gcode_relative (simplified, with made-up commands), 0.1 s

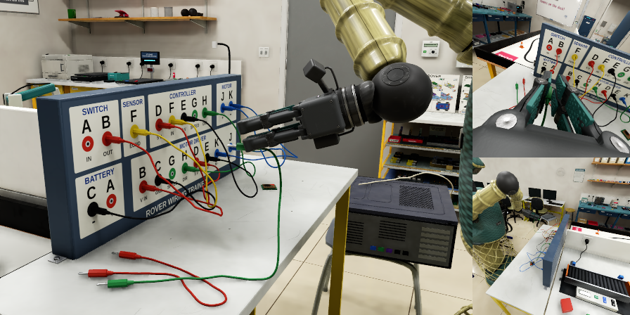R 509 243 1090, 94 14 -32, 15 -99 0, 12. Camera 225 888 1233, 42 -87 -25, -90 -44 1

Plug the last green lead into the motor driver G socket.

G91 G1 X9.3 Y-20.3 Z-11.1 A0.1 B-0.2 C-1.0 S0.0
